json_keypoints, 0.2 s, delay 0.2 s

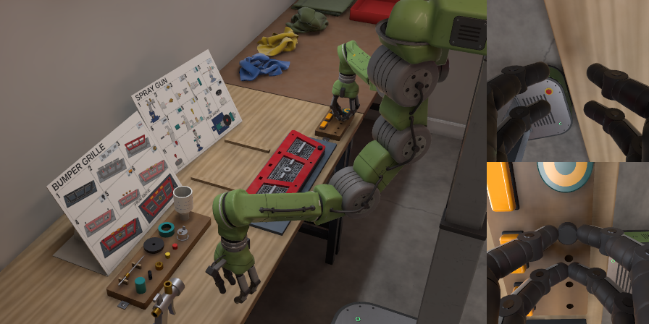R 383 -526 48, 0 -1 -100, -100 0 0, 14, tips 19 -15 146, 18 15 146, -18 6 146, -18 -6 146. L 346 480 117, 0 0 -100, 96 -27 0, 29, tips 18 23 146, 18 -23 146, -18 -23 146, -18 23 146. Base. Camera -100 1379 1209, 35 -74 -58, -91 -42 0
{"right": {"points": [382.9, -525.5, 168.0, 399.6, -526.1, 48.0, 365.8, -526.3, 48.1], "thumb": [18.6, -14.7, 146.2], "index": [18.4, 15.1, 146.0], "middle": [-18.4, 6.1, 146.1], "ring": [-18.4, -6.3, 146.0]}, "left": {"points": [346.5, 479.7, 237.5, 370.2, 473.3, 117.4, 322.6, 486.4, 117.5], "thumb": [18.4, 22.5, 146.3], "index": [18.4, -22.9, 146.4], "middle": [-18.4, -23.0, 146.3], "ring": [-18.4, 22.8, 146.4]}, "base": [0.0, 0.0, 0.000]}

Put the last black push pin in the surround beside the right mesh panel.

{"right": {"points": [387.7, -517.6, 200.8, 397.4, -518.1, 80.8, 377.4, -518.1, 80.8], "thumb": [18.6, -11.1, 145.4], "index": [18.4, 10.5, 144.5], "middle": [-18.4, 3.0, 145.0], "ring": [-18.4, -3.3, 144.9]}, "left": {"points": [346.3, 480.0, 237.3, 370.2, 473.4, 117.3, 322.4, 486.6, 117.4], "thumb": [18.4, 22.6, 146.3], "index": [18.4, -23.8, 146.4], "middle": [-18.4, -23.7, 146.7], "ring": [-18.4, 23.5, 146.9]}}
